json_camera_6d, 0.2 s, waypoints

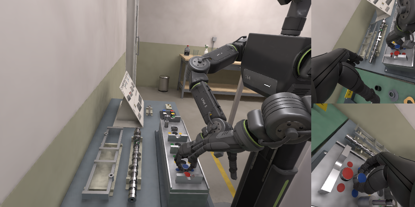R 113 243 684, -6 92 39, -98 -12 13, 22, tips 14 21 105, 19 55 105, 5 56 106, -8 35 50, -18 34 45. L 143 153 443, -8 92 39, 79 30 -54, 81, tips 13 10 103, 18 -89 104, 3 -90 105, -11 -90 102, -24 -88 86. Base. Camera 1454, 8 -91 -40
{"right": {"position": [0.113, 0.243, 0.684], "rotation": [-0.162, 0.373, -0.914, -0.985, -0.119, 0.126], "gripper": 0.022, "thumb": [0.014, 0.021, 0.105], "index": [0.019, 0.055, 0.105], "middle": [0.005, 0.056, 0.106], "ring": [-0.008, 0.035, 0.050], "little": [-0.018, 0.034, 0.045]}, "left": {"position": [0.143, 0.153, 0.443], "rotation": [0.611, -0.265, 0.746, 0.787, 0.304, -0.537], "gripper": 0.081, "thumb": [0.013, 0.010, 0.103], "index": [0.018, -0.089, 0.104], "middle": [0.003, -0.090, 0.105], "ring": [-0.011, -0.090, 0.102], "little": [-0.024, -0.088, 0.086]}, "base": [0.000, 0.000, 0.000]}

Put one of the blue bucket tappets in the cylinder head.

{"right": {"position": [0.113, 0.245, 0.684], "rotation": [-0.163, 0.376, -0.912, -0.983, -0.138, 0.119], "gripper": 0.007, "thumb": [0.014, 0.029, 0.104], "index": [0.019, 0.052, 0.105], "middle": [0.006, 0.052, 0.105], "ring": [-0.008, 0.035, 0.049], "little": [-0.018, 0.034, 0.045]}, "left": {"position": [0.143, 0.152, 0.443], "rotation": [0.611, -0.264, 0.746, 0.787, 0.303, -0.537], "gripper": 0.081, "thumb": [0.013, 0.010, 0.103], "index": [0.018, -0.089, 0.104], "middle": [0.003, -0.090, 0.105], "ring": [-0.011, -0.090, 0.102], "little": [-0.024, -0.088, 0.086]}, "base": [0.000, 0.000, 0.000]}
